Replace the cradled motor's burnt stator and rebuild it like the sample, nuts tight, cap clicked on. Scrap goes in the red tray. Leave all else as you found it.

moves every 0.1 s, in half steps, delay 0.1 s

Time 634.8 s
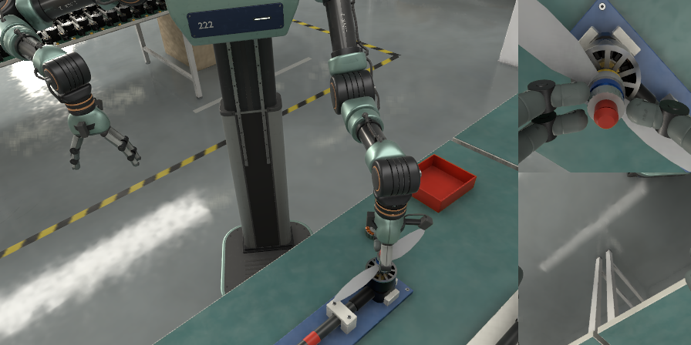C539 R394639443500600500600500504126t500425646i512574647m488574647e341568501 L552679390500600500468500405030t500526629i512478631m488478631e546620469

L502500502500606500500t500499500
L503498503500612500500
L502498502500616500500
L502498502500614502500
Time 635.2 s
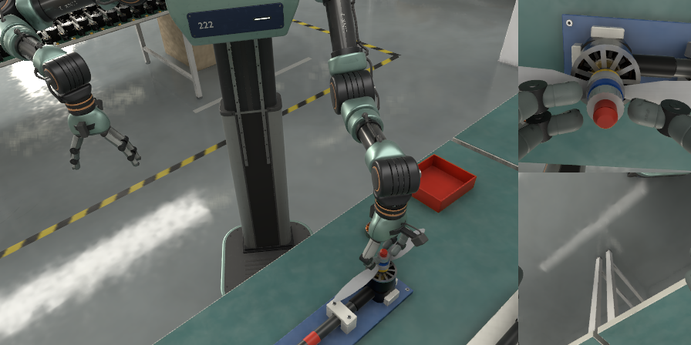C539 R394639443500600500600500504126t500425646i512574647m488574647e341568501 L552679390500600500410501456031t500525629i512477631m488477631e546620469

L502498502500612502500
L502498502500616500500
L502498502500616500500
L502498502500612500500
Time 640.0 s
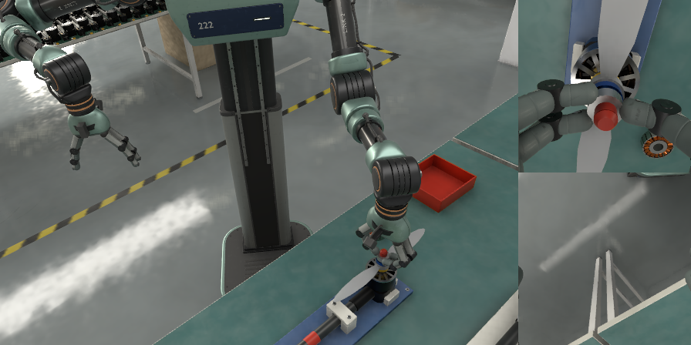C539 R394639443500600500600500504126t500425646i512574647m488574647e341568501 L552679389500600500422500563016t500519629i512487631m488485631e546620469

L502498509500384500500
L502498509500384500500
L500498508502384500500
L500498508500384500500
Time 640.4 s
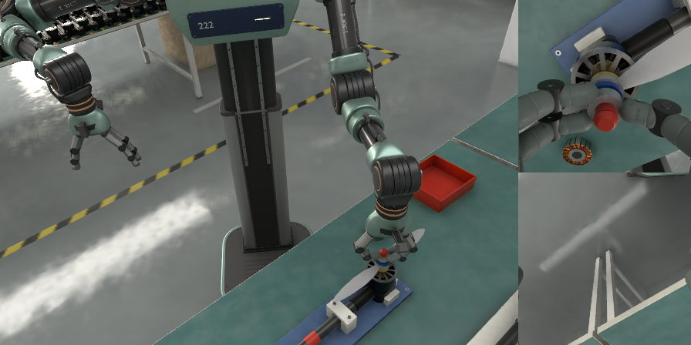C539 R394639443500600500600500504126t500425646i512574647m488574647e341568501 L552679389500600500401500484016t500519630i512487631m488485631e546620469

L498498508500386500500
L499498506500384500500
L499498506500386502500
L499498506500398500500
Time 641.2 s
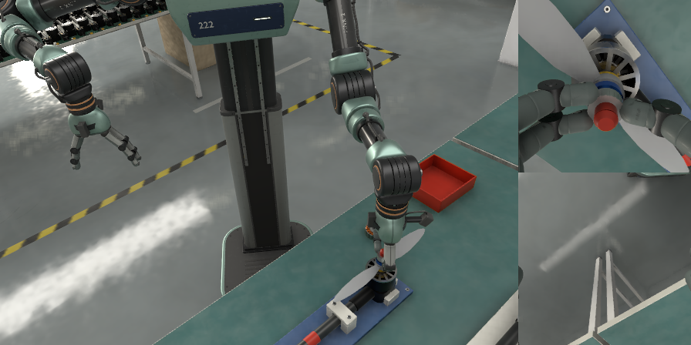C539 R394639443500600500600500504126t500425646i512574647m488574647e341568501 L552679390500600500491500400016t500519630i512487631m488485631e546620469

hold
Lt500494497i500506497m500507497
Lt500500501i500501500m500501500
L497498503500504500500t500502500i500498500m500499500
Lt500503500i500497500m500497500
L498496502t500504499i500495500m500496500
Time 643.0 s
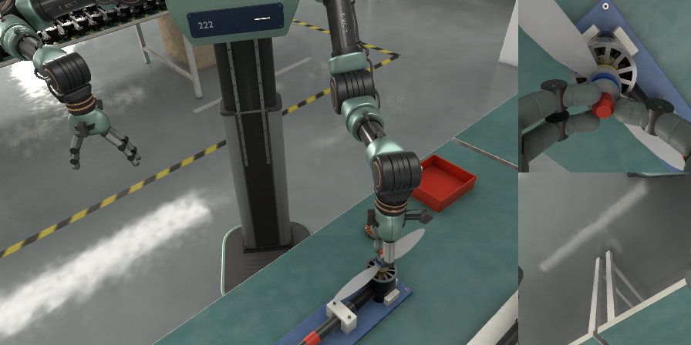C539 R394639443500600500600500504126t500425646i512574647m488574647e341568501 L551676389500600500490500401008t500515630i512490632m488491631e546620469

L502498502500498500500t500497499i500502499m500501499
Lt500496498i500503499
hold
Li500503499
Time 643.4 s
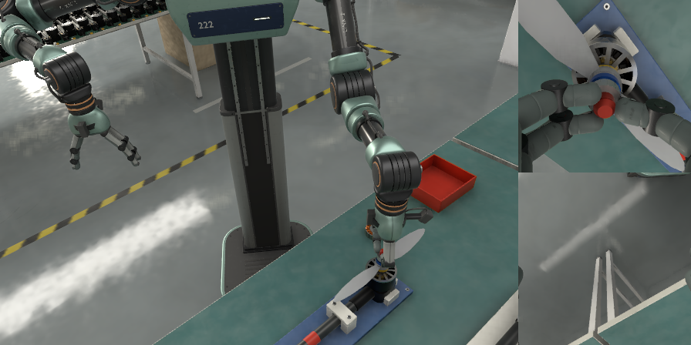C539 R394639443500600500600500504126t500425646i512574647m488574647e341568501 L551676389500600500491500400007t500515630i512490631m488491631e546620469

hold
L502496502t500498499m500502499
L502486502
L503476503500502500500
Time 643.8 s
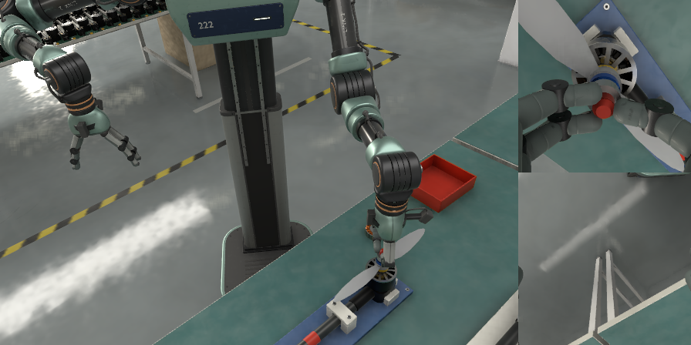C539 R394639443500600500600500504126t500425646i512574647m488574647e341568501 L551676389500600500491500400007t500514629i512490631m488491631e546620469

L508470510500518500500
L516470520500536500500
L534482540500550500500
L553496558500558500500
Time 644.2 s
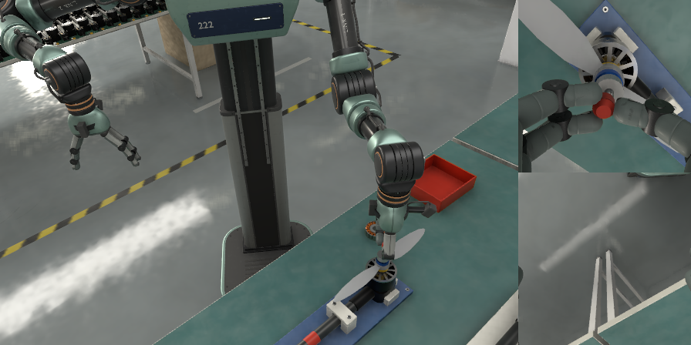C539 R394639443500600500600500504126t500425646i512574647m488574647e341568501 L553671391500600500478500402007t500514629i512490631m488491631e547621470

L565510571500562502500
L570518576500564502500
L569524578500564500500
L566528575500564500500
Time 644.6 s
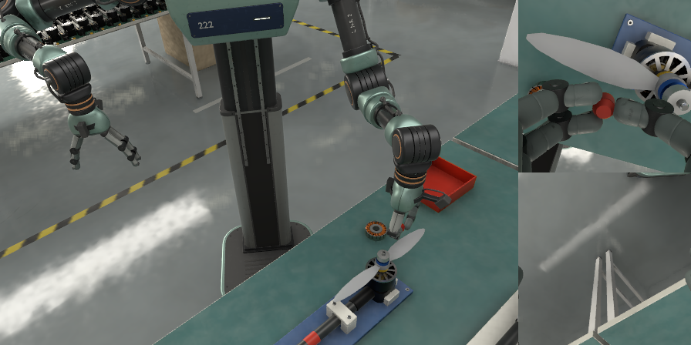C539 R394639443500600500600500504126t500425646i512574647m488574647e341568501 L565672404500600500438500421007t500514629i512490631m488491631e559625483

L566532575500564500500
L566536574500562500500t500498500i500504498
L564542573502564500500
L561546570502562500500
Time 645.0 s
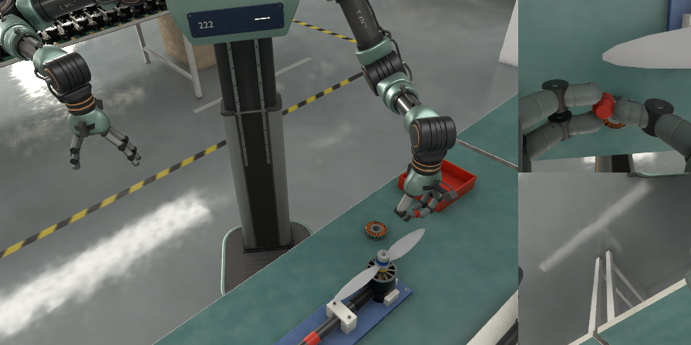C539 R394639443500600500600500504126t500425646i512574647m488574647e341568501 L579679420500600500410500457007t500514629i512490631m488491631e574624500

L559550568500562500500
L558556566500564500500
L551564560500564500500
L546574555500564502500
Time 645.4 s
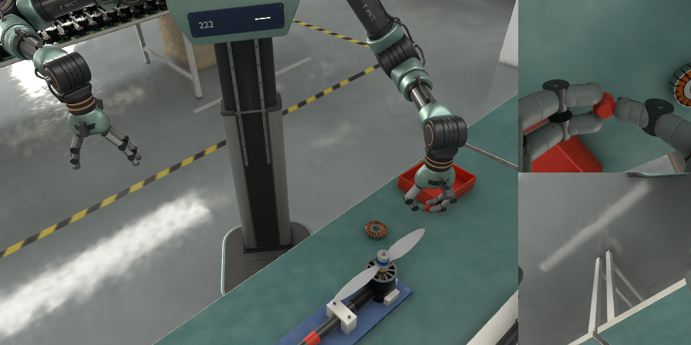C539 R394639443500600500600500504126t500425646i512574647m488574647e341568501 L593692436500600501400500508007t500515630i512490631m488492631e585618514

L533578538498562502500
L521576525498564500500m500501500
L510558512500564498500
L503538505500562500500
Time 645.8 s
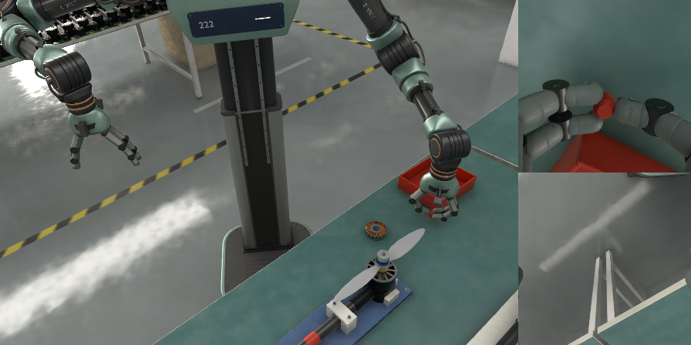C539 R394638443500600500600500504126t500425646i512574647m488574647e341568501 L599707443499600500412499547007t500515630i512490631m488492631e583619515

L500522502500556500500m500501499
L500510502500546500500
L500502502498528500500
hold
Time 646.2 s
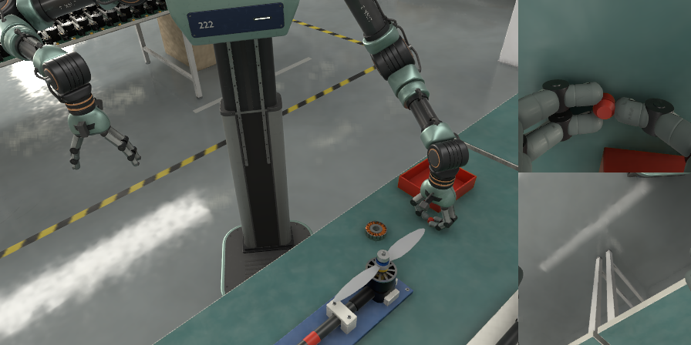C539 R394639443500600500600500504126t500425646i512574647m488574647e341568501 L599712443500600500437499577007t500515630i512490631m488492631e581621513

Li500504498
Lt500497499
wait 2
L500498502500500500500
hold
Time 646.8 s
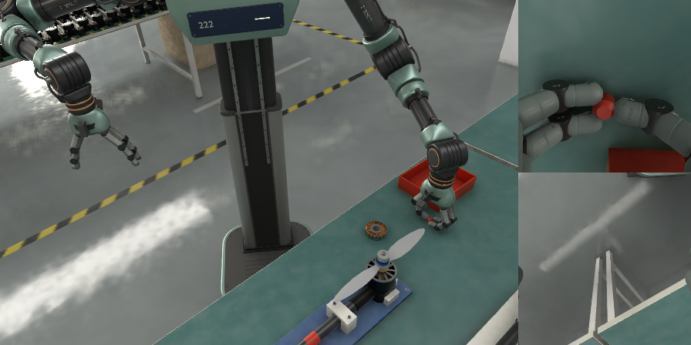C539 R394639443500600500600500504126t500425646i512574647m488574647e341568501 L599712443500600500441500581006t500514630i512490631m488491631e581621513

hold
hold
Lt500498499i500503498
Lt500499500i500501500m500501500
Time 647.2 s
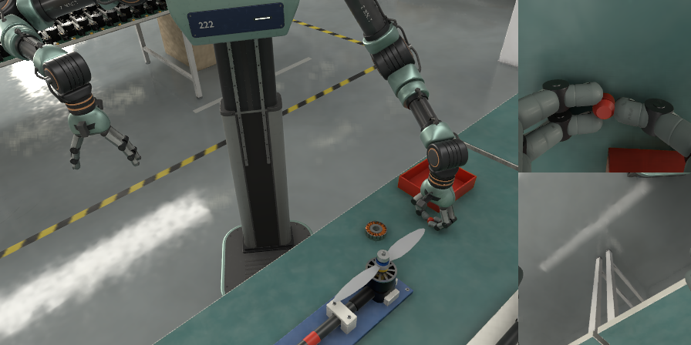C539 R394639443500600500600500504126t500425646i512574647m488574647e341568501 L599712443500600500441500581006t500514630i512490631m488491631e581621513

L502500500t500501500i500499500m500499500
Lt500503500i500497500m500497500
Lt500504500i500496500m500495500
Lt500507500i500492500m500491500
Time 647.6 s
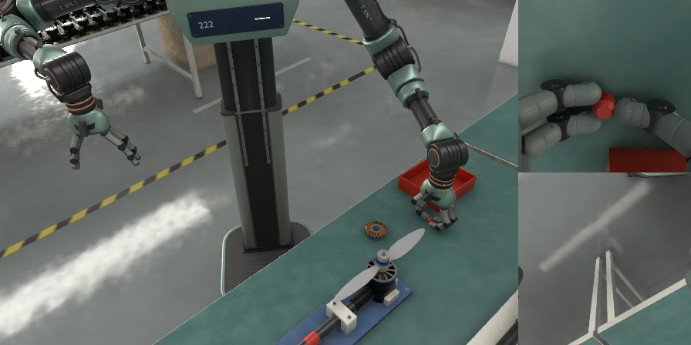C539 R394639443500600500600500504126t500425646i512574647m488574647e341568501 L599712443500600500441500581010t500516630i512489631m488490631e581621513

Lt500507500i500491500m500492500
Lt500507500i500491500
hold
Li500499500
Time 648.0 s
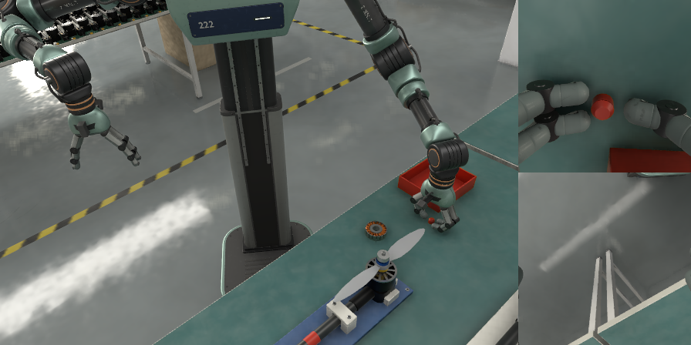C539 R394639443500600500600500504126t500425646i512574647m488574647e341568501 L599712443500600500441500581026t500524629i512479630m488482630e581621513

Lt500499500i500501500
L500498502t500498500i500502500
Lt500496500
Lm500501500
Lt500496499i500501499m500502499
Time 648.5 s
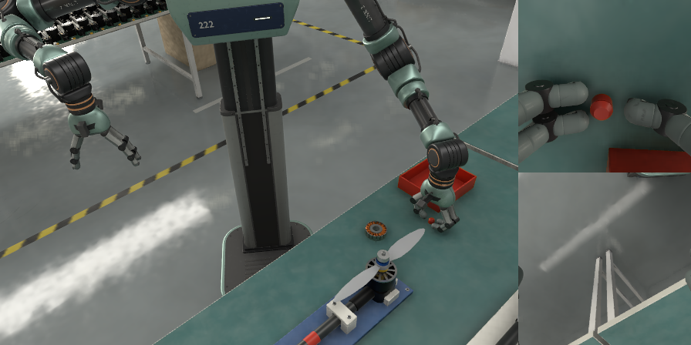C539 R394639443500600500600500504126t500425646i512574647m488574647e341568501 L599712443500600500441500581023t500521629i512481630m488481630e581621513

Lt500499500i500501500m500499500
L502496502i500500501m500499500
L502490502500510500500t500506501i500494501m500493501
L500478502500536500500
L498460500500566500500m500495500
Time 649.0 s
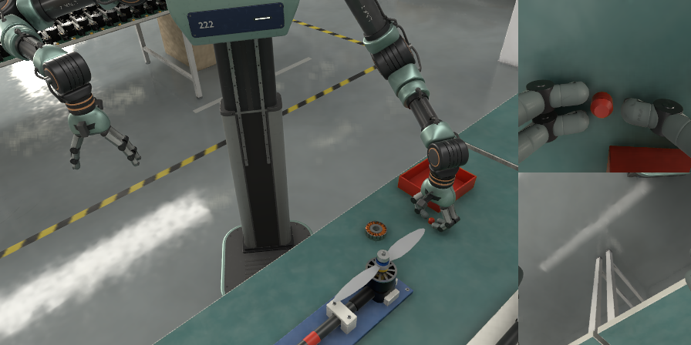C539 R394639443500600500600500504126t500425646i512574647m488574647e341568501 L600711443500600500446500584026t500522629i512479631m488479631e582620514

L495434497500586500500
L486414487500598500500
L473408474500604500500
L463414461502602500500
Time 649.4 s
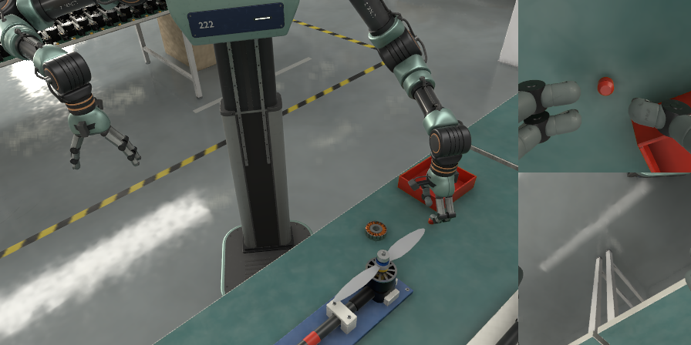C539 R394639443500600500600500504126t500425646i512574647m488574647e341568501 L598699441500600500497500600033t500526630i512475631m488476630e586617517

L454420449502602500500
L445430441500602500500
L442440436500602500500
L437448429500604500500
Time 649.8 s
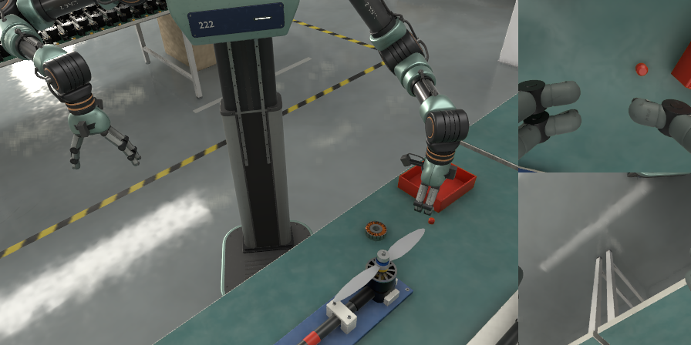C539 R394639443500600500600500504126t500425646i512574647m488574647e341568501 L589682431500600500565500576033t500526630i512475631m488476630e585618511

L434456426500604500500
L432462426500604500500
L432470426500602500500
L430476424500604500500
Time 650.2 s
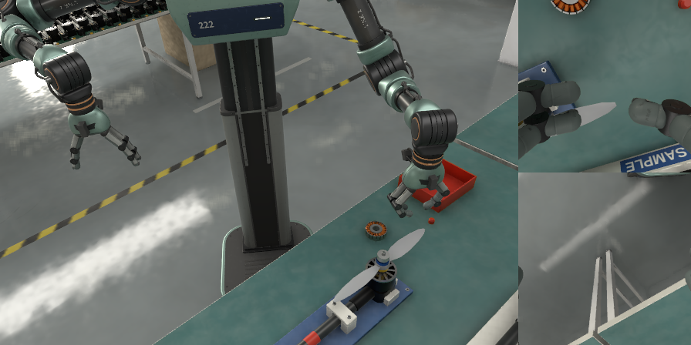C539 R394639443500600500600500504126t500425646i512574647m488574647e341568501 L573672414500600500600500502033t500526630i512475631m488476630e567625491

L429482423500604500500
L430488424500606500500
L435500429500604500500
L445508441498598500500
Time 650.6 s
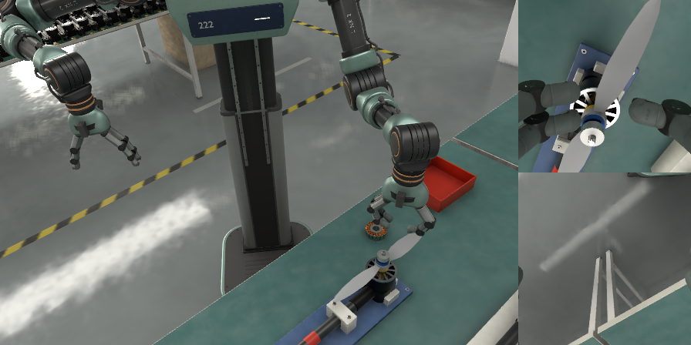C539 R394639443500600500600500504126t500425646i512574647m488574647e341568501 L560669399500600500580500440033t500526630i512475631m488476630e554624478

L465514462498588500500
L485514483498566500500
L497508495500536500500
hold
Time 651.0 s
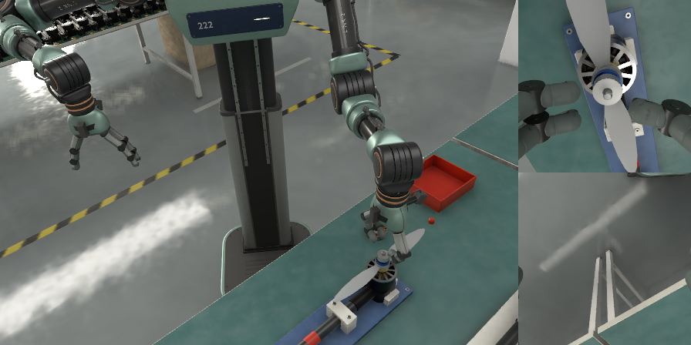C539 R394639443500600500600500504126t500425646i512574647m488574647e341568501 L552672390500600500530500405033t500526630i512475631m488476630e546620469

hold
hold
L502512502498504502500
L502526502
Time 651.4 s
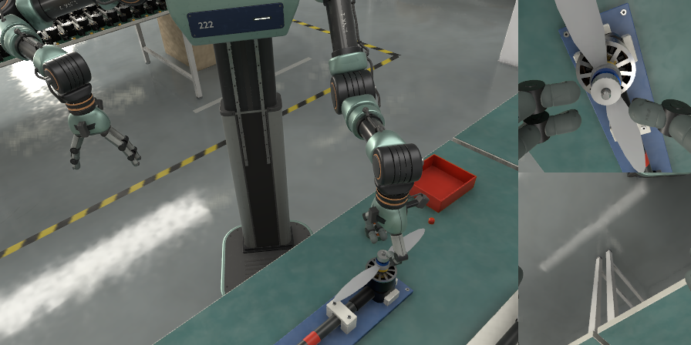C539 R394639443500600500600500504126t500425646i512574647m488574647e341568501 L552672390500600500525500403033t500526630i512475631m488476630e546620469

L502534502500500500500
L502528502500496500500t500494499i500505499m500504500
L502516500t500493499m500505500
Lt500494500i500505500
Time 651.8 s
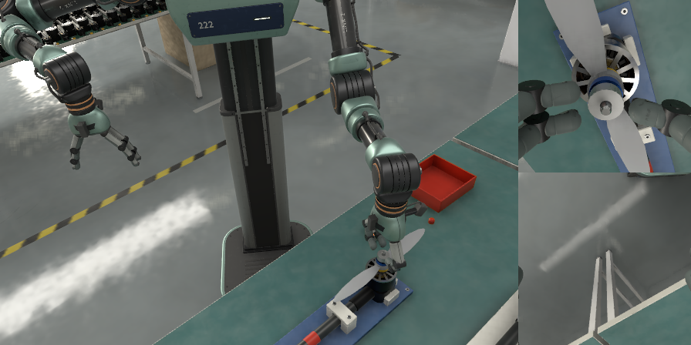C539 R394639443500600500600500504126t500425646i512574647m488574647e341568501 L552678390500600500525500403032t500525630i512476631m488476630e546620469

L502498502500502500500t500500501i500505500m500505500
Lt500503500i500505500m500505500
L500498502500502500500i500505500m500505500
Li500505500m500505500
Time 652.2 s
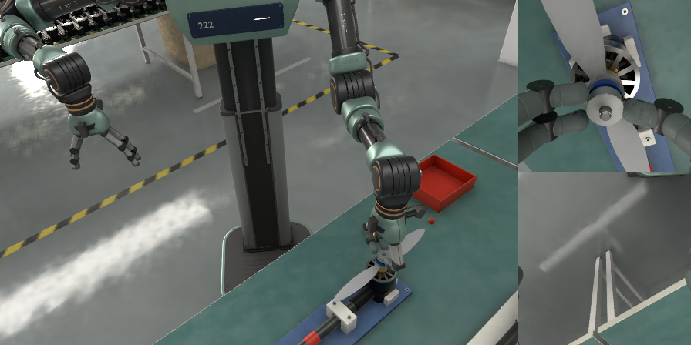C539 R394639443500600500600500504126t500425646i512574647m488574647e341568501 L552679390500600500524500403022t500521630i512482631m488482630e546620469

L502498502500502500500t500501500i500505500m500505500
Li500500499m500505500
L502498500500502500500i500499499m500505500
Lt500496499i500502499m500501499
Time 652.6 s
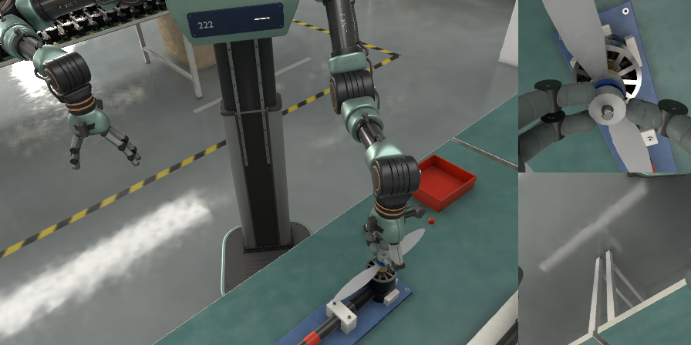C539 R394639443500600500600500504126t500425646i512574647m488574647e341568501 L551679390500600500523500403020t500523629i512486631m488487631e546620469

Lt500493498i500505499m500503498
Lt500491496i500507497m500505496
L502498500498494500500t500491496i500508496m500507496
L502500500498468500500i500509496
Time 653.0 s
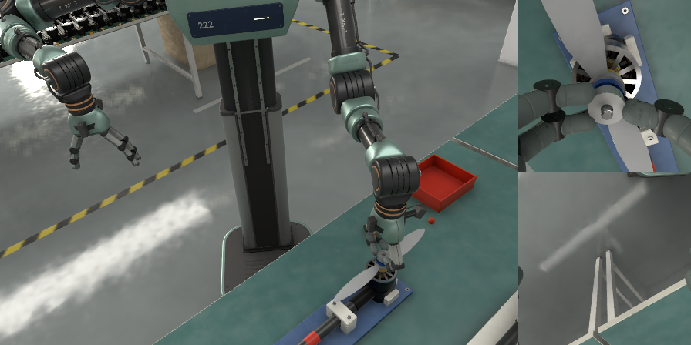C539 R394639443500600500600500504126t500425646i512574647m488574647e341568501 L551679390500600500523500403017t500520629i512485631m488487631e546620469

L502498500500436500500t500491497i500510496m500509496
L502498500500410500500t500491496
L504498501498394500500t500492497i500509496m500507496
L503500503498386500500t500493497i500508496m500507496
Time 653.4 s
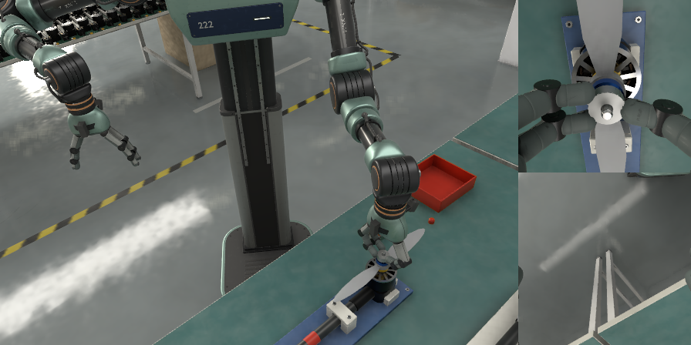C539 R394639443500600500600500504126t500425646i512574647m488574647e341568501 L551679390500600500567500425017t500520629i512485631m488487631e546620469

L503500503500386500500i500509496
L503500503500386500500t500491496m500508496
L503500503500386500500i500510495m500508495
L503500505500384500500
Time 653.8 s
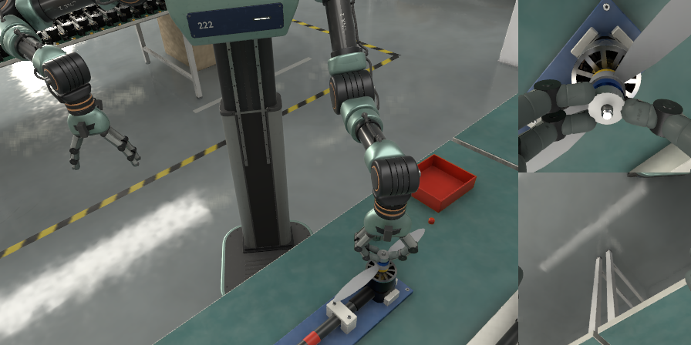C539 R394639443500600500600500504126t500425646i512574647m488574647e341568501 L551679389500600500600500499017t500520629i512485631m488487631e546620469

L503500505500386500500
L503500505500386500500
L503500507500384500500
L503500507500384498500
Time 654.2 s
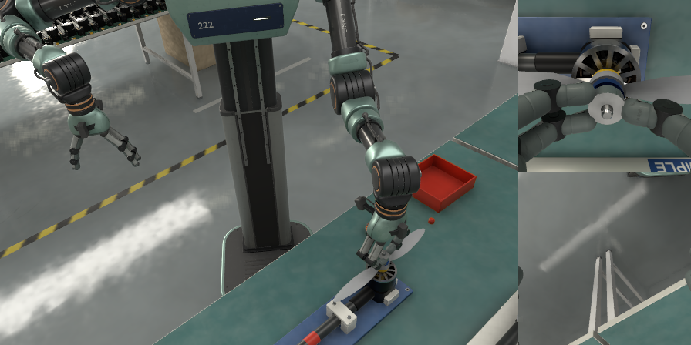C539 R394639443500600500600500504126t500425646i512574647m488574647e341568501 L551679389500600500576500565017t500520629i512485631m488487631e546620469

L501500506500384498500
L501500506500384500500
L501500506500384500500
L501500506500386500500
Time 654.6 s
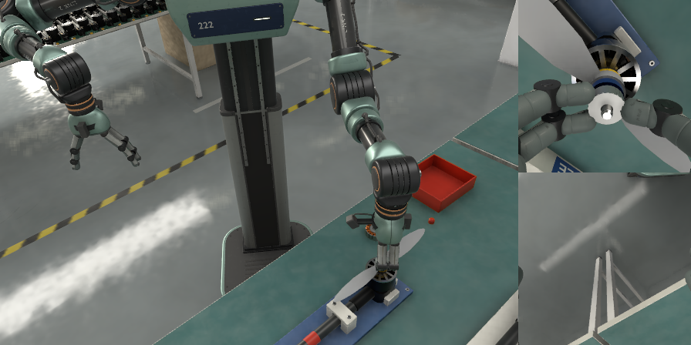C539 R394639443500600500600500504126t500425646i512574647m488574647e341568501 L552679389500600500492500600017t500520629i512485631m488487631e546620469

L499500506502388500500
L499500506500386502500
L499500506500386502500
L499498506500388500500
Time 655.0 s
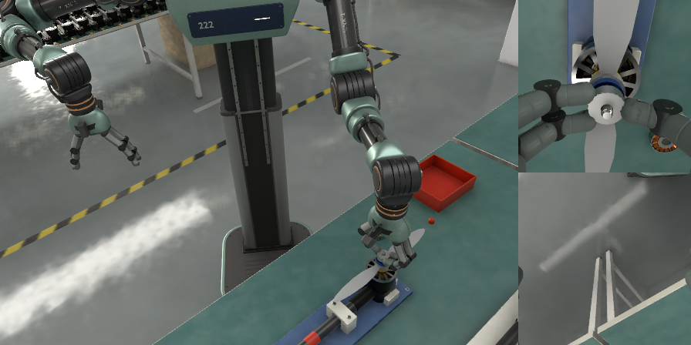C539 R394639443500600500600500504126t500425646i512574647m488574647e341568501 L552679389500600500428500569017t500520629i512485631m488487631e546620469

L497498503502388500500
L497498503502386500500
L497496503500384502500
L497496503500386500500
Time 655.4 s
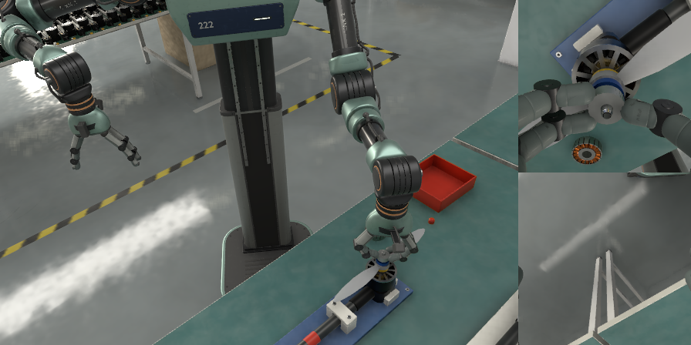C539 R394639443500600500600500504126t500425646i512574647m488574647e341568501 L552679390500600501401500483017t500520629i512485631m488487631e546620469

L498496502500386500500
L498494502498386500500
L500494502498388500500
L500494500500398502500
